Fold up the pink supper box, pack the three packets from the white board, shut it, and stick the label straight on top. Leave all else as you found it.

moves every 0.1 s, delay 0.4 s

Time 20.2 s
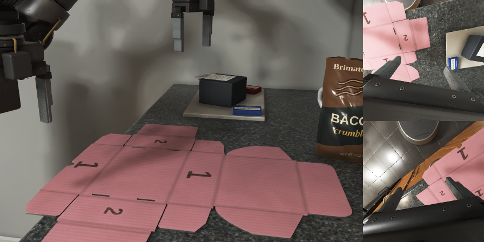C518 R436552390500600500557500582110e379449374 L508531479500600500557500582110e464455525

hold
L499500510496506500500
L497499524490516500500
L494500534484522499500
L491502535482524498500
L487505530481523497500
L483506523480523497500
L480507516479523496500
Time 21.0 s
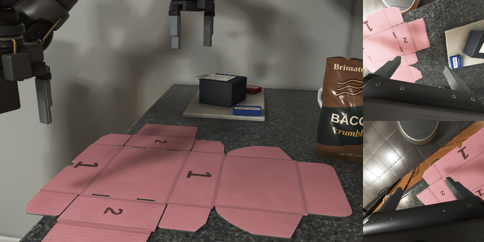C518 R436552389500600500557500582110e379449374 L507531485499600491568507573110e462457534

L477508512479522496500
L476508508479520496500
L476507504479518497500e491556534
L477504499480515500500e492546523
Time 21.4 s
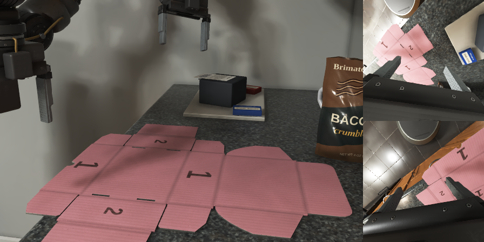C518 R436552390500600500557500582110e379449374 L501533497496593463589521541110e457471562

L477500496483512503500e494536515
L479496495486509507500e495522509
L481493496488507512500e495510506
L483490496490505515500e500509501
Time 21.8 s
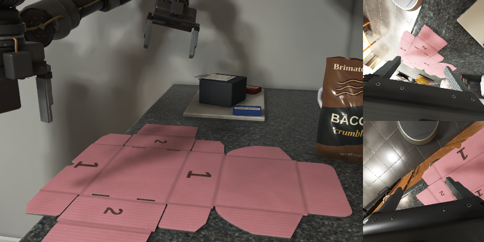C518 R436552390500600500557500582110e379449374 L492537500486577438597523508110e453495581

L485488493490505517500e507515497
L487487487488508517500e516524492
L489488480485512515500e529541484
L490490475481516511500e535550477
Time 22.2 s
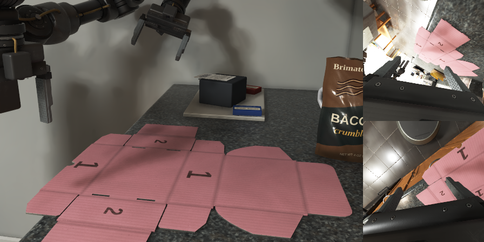C518 R436552390500600500557500582110e379449374 L483535498469561427593535490110e451506586

L490493473477518507500e530547475
L488495476475519505500e524539476
L486497481475519504500
L485497487478518502500
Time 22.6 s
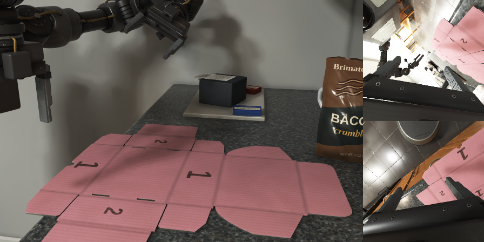C518 R436552390500600500557500582110e379449374 L478530492447537424580551469110e457517583

L484497492481517502500
L485495496488515502500
L486493499495514502500
L486491497500512500500
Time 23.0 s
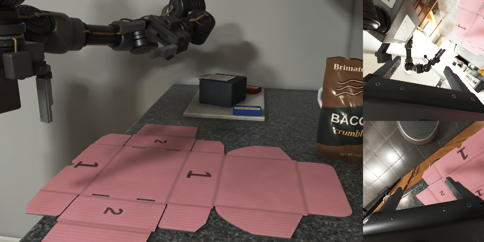C518 R436552390500600500557500582110e379449375 L473528483425507434563539433110e468534573

L485491491504511498500
L484494481506510493500
L483498472506509487500
L482505464504508480500e521469466
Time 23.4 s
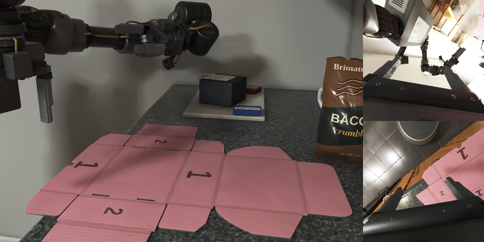C518 R436552390500600500557500582110e379449375 L467525482413496451546529416110e475536565

L481512460503508474500e519460463
L483518460502509468500e517452458
L488523463500510462500e510443456
L497527468499513458500e501431456
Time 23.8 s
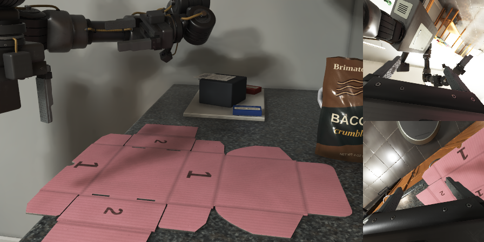C518 R436552390500600500557500582110e379449375 L460524473407511465537530412110e482528555

L507527475499515456500e491425460
L518524483499516455500e481425463
L528518491500518456500e473429467
L537510497502520455500e467433469
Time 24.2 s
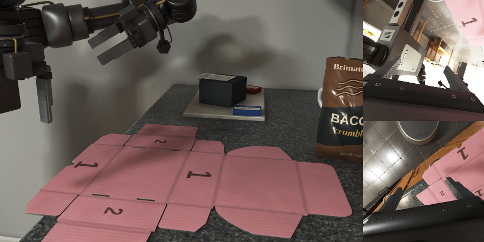C518 R436552390500600500557500582110e379449375 L454532457419555478535513407110e489508538

L544500501503521456500e462439472
L536496502504517466500e470458480
L518496502502508484500e485482491
L504500501
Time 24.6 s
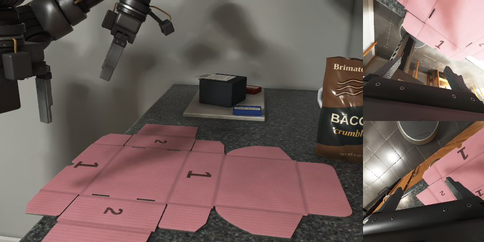C518 R436552390500600500557500582110e379449375 L462542450464593493512497401110e482478522

hold
L500501500500500500500
B500500501
B500500506
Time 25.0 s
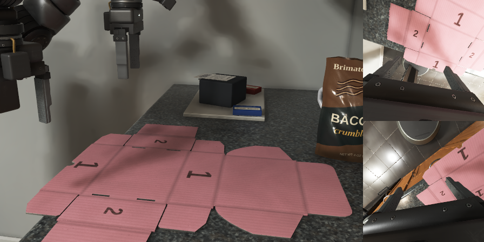C518 R435552389500600500557500582110e379449375 L474540451500600499492499400110e471460514

B500500517
B500500529
L501500503 B500500541
B500500549
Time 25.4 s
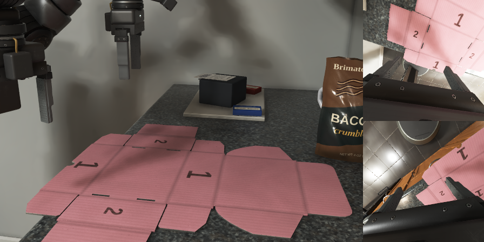C518 R436552390500600500557500582110e379449375 L474541451501600499492499400110e471460514

R500499502 B500500558
B500500565
L500500501 B500500570
L500500501500499500500 B500500574
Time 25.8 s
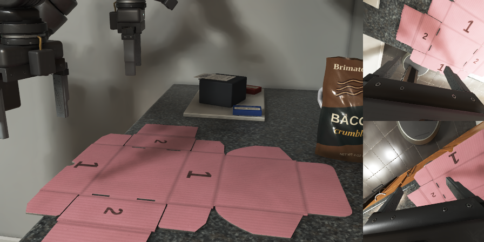C518 R443552399500600500548500587110e386449377 L475541463501600499502499400110e466460523

B500500577
B500500577
B500500577
B500500573
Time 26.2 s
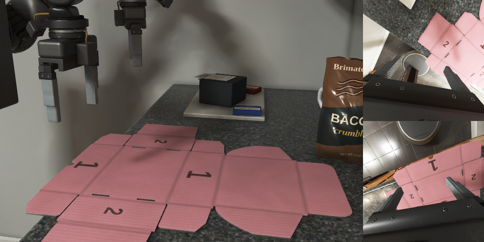C518 R454552419500600500530500595110e402449386 L472541489501600499522499403110e453460545

B500500569
B500500563
B500500556
R500500499 B500500546
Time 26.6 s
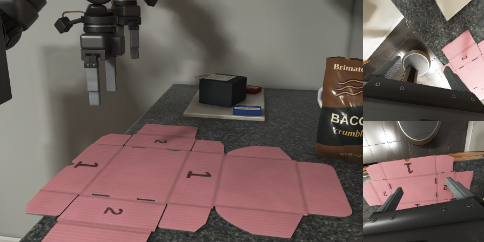C518 R462551446500600500506500600110e419449401 L463541517501600500545499411110e431461567

B500500537
B500500526
L501500498 B500500515
R500500498 L501500498500501500500 B503500505
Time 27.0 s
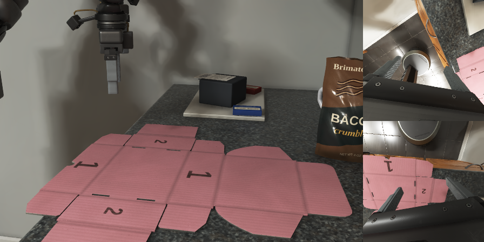C518 R463551467500600500488500599110e430449416 L451541538501600500561499421110e409461581

B514500500
B529500499
B542500499
B545500499
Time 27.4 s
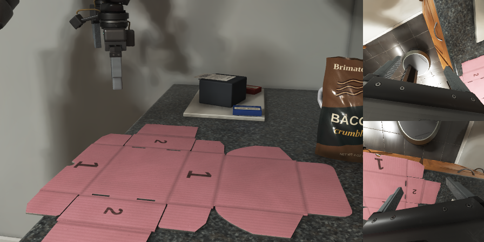C518 R463551475500600500481500598110e434449423 L446541544501600500566499425110e399461586

B540500499
B526500500
B510500498
B501500491
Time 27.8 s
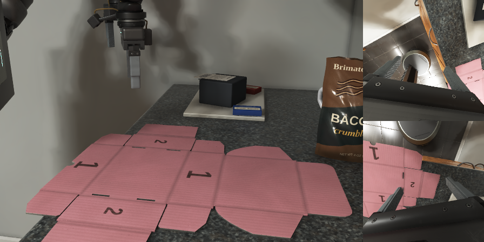C518 R476551476500600500481500598110e444449425 L459541546501600500566499424110e410461588

R493497498 B499500477
L500499498 B499500463
R505503498 L506502498 B500500450
B500500440
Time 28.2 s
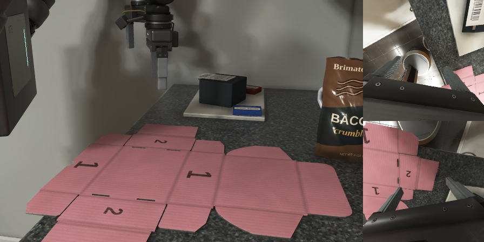C518 R487552478499600500482500598110e456449427 L470541548500600499565499424110e422461590

B500500433
R497498498 B500500430
B500500427
L501500499 B500500429
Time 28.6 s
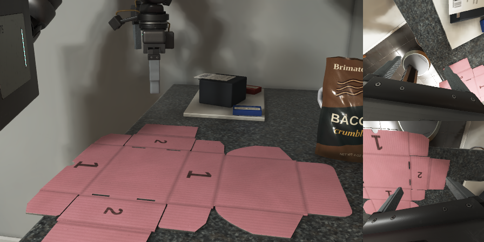C518 R486552464500600500494500600110e451449418 L479541535501600499555499417110e434461584

B500500433
B500500440
B500500451
L498499502 B500500464
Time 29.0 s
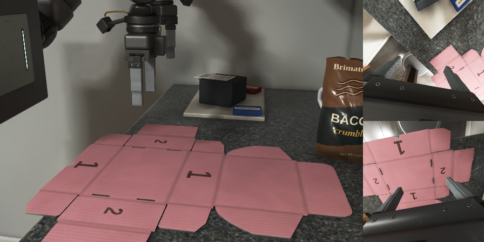C518 R481551439500600500516500599110e439449402 L490541510501600499536499407110e457460568

R500499502 B500500477
R501500503
L501501502
L500500502
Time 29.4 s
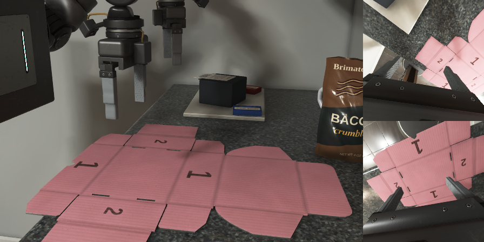C518 R475552420500600500532500595110e425449391 L495541489501600500520499402110e474460550

hold
hold
hold
hold
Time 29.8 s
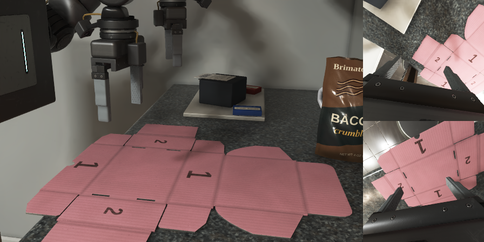C518 R474552418500600500535500594110e422449389 L496541486501600499517499401110e477461546

hold
hold
hold
Re502498500 Le502498500
R500501500e504496500 L500501500e503497500
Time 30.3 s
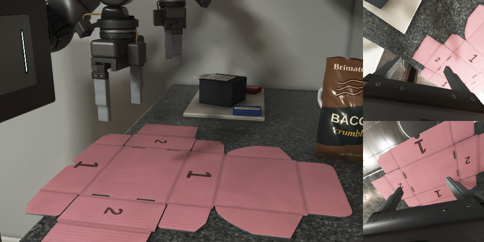C518 R474552418500600500535500594110e422449389 L496541486501600499517499401110e477461547

R500501500e506495500 L500501500e505496500
Re507494499 Le506495500
Re508493499 Le506493500
Re509492500 Le507492500
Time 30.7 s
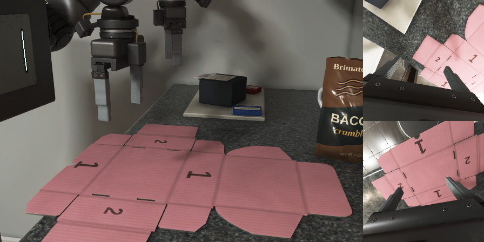C518 R474552418500600500535500594110e423449389 L496541486501600499517499401110e477460547

Re510491500 Le508492499
Re511491500 Le509491499
Re512491500 Le509490499
Re512491500 L500501500e509490498
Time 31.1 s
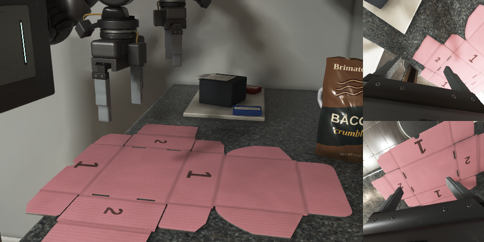C518 R474552418500600500535500594110e425446389 L496541486501600499517499401110e480458547

Re512491500 Le509490498
Re512491501 Le509491498
Re512491501 Le509491498
Re512492501 Le509491497
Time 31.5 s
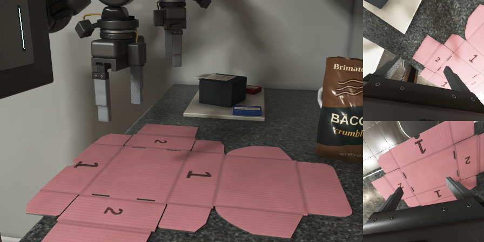C518 R474552418500600500535500594110e430442389 L496541486501600499517499401110e483454546

Re512492501 Le509491497
Re512492501 Le509491496
Re512492501 Le509491496
Re512493501 Le508491496
